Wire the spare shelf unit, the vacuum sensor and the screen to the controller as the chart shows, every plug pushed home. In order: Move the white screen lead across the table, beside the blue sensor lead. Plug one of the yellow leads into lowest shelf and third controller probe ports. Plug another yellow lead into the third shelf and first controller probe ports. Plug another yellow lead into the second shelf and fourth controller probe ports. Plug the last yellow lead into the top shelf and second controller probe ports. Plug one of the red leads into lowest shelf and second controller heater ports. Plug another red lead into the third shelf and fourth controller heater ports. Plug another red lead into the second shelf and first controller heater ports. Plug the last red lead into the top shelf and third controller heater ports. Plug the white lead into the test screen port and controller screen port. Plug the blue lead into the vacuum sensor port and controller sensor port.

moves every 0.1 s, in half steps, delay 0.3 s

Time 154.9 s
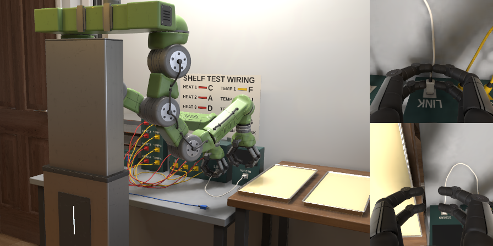C508 R562606659506599511413500549024t519480630i518520631m482520630r482480631e502576611 L536631710505599510412500547000t518509630i518495631m482484630r482512630e464549675

hold
hold
hold
L501496506m500514493
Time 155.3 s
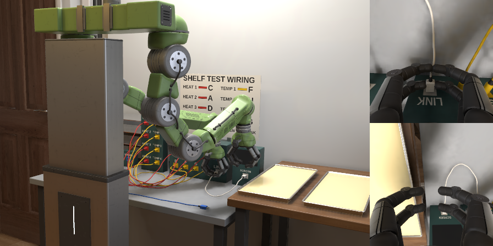C508 R562606659506599511413500549024t519480630i518520631m482520630r482480631e502576611 L537631711505599510412500547000t518509630i518495631m482484629r482512630e466547676

L499498502t500495496i500509493m500510496r500491495
L496498499t500505499i500495498m500501499r500501499
L495496494t500512500i500485499m500495501r500508500
L490488476t500513501i500483500m500493501r500509501
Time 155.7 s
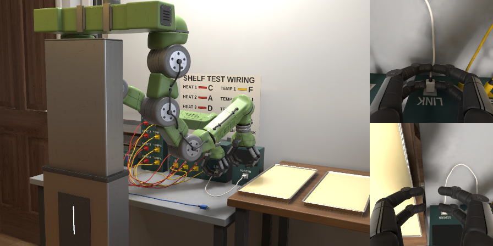C508 R562606659506599511413500549024t519480630i518520631m482520630r482480631e502576611 L537631711506599511412500547000t518509630i518495631m482484629r482512630e465549675

L484480453i500486501m500493501r500509501
L481470440i500494501m500497501r500504501
L477462438t500499500i500499500m500500501r500500501
L474440443i500501500r500498500
